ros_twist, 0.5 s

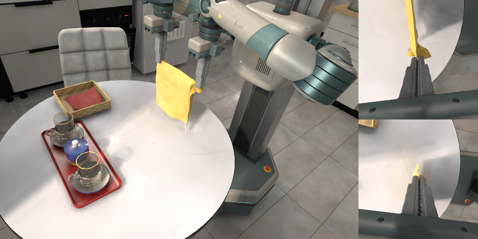R 473 -225 965, 0 0 -100, -100 2 0, 2. L 476 -11 967, 0 -1 -100, -100 0 0, 1. Camera 1058 428 1409, -58 -50 -64, -72 69 11

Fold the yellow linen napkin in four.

right_twist: {linear: {x: 0.003, y: 0.069, z: 0.010}, angular: {x: -0.02, y: 0.00, z: 0.02}}
right_gripper: {position: 0.006}
left_twist: {linear: {x: -0.003, y: 0.069, z: 0.009}, angular: {x: 0.00, y: 0.00, z: 0.00}}
left_gripper: {position: 0.000}
